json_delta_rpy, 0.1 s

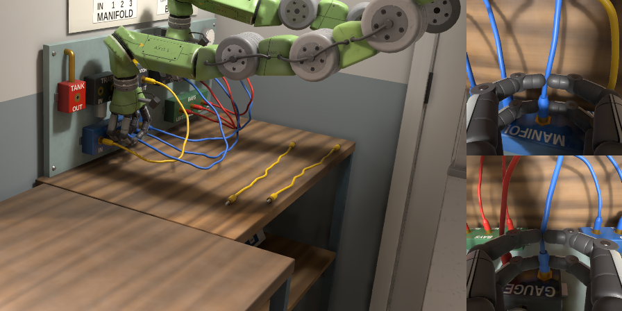R 702 -36 179, 5 -11 -99, 3 99 -11, 0, tips 19 -10 130, 18 7 129, -18 11 129, -18 -13 130. L 702 172 55, 0 -20 -98, 1 98 -20, 0, tips 19 10 129, 18 -6 129, -18 -13 129, -18 11 129. Base. Camera -215 1523 589, 40 -86 -32, -89 -45 9

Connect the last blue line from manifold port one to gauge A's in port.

{"right": {"position": {"x": 0.6, "y": 0.0, "z": -0.3}, "grip": 0.17, "thumb": {"thumb_x": 0.1, "thumb_y": -2.4, "thumb_z": 0.2}, "index": {"index_x": 0.0, "index_y": 2.0, "index_z": 0.4}, "middle": {"middle_x": 0.0, "middle_y": 1.5, "middle_z": 1.0}, "ring": {"ring_x": 0.0, "ring_y": -2.4, "ring_z": 0.3}}, "left": {"position": {"x": 0.4, "y": 0.0, "z": -0.2}, "grip": 0.18, "thumb": {"thumb_x": 0.0, "thumb_y": 1.8, "thumb_z": -0.3}, "index": {"index_x": 0.0, "index_y": -3.3, "index_z": -0.2}, "middle": {"middle_x": 0.0, "middle_y": -2.3, "middle_z": 0.3}, "ring": {"ring_x": 0.0, "ring_y": 1.6, "ring_z": 0.2}}}
